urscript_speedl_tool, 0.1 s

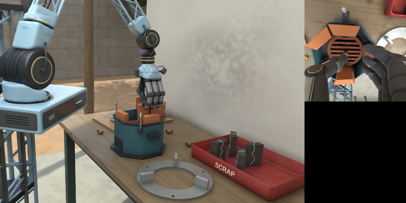R -1 355 1300, 5 100 -8, 56 -9 -82, 36, tips 0 -30 175, 30 29 179, 0 29 178, -30 29 178. Base. Camera 576, 1 26 97, 100 -5 0

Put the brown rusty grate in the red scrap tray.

speedl(in_tool([-0.061, -0.090, -0.009, 0.00, 0.00, 0.00]), a=5)
rq_move(194)
set_thumb([0.000, 0.000, 0.000])
set_index([0.000, 0.000, 0.000])
set_middle([0.000, 0.000, 0.000])
set_ring([0.000, 0.000, 0.000])
set_base([0.000, 0.000, 0.00])
